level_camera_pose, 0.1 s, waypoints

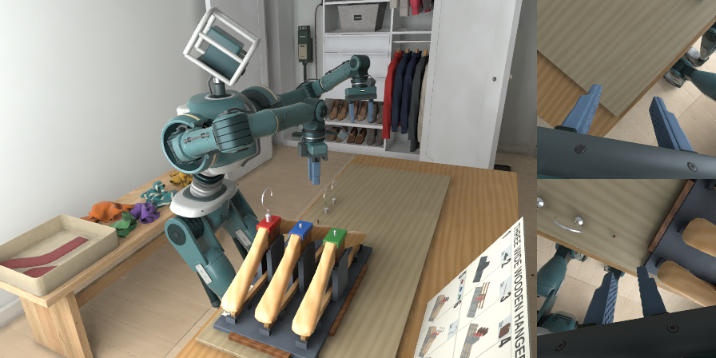R 109 501 1147, -1 100 -1, 20 0 -98, 26. L 332 445 1556, 1 97 -25, -100 0 -4, 58. Base. Camera 678, -2 40 92, 100 6 0
R527625537499600499520500402026 L583611639501597475400500496058 B500500500

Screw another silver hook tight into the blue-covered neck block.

R532629546500600500553500415026 L583611639501597474400500495058
